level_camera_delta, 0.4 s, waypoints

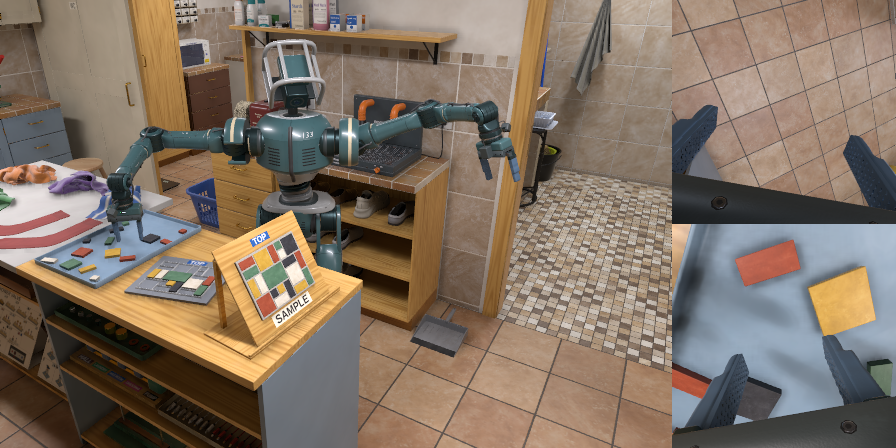R -735 840 1624, 0 100 -1, -98 0 -17, 65. L 520 573 1515, 34 93 -14, 43 -28 -86, 110. Base. Camera 1756, 0 44 90, 100 0 0

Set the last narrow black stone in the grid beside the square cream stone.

R403504629501466500501 L500500500 B500500500
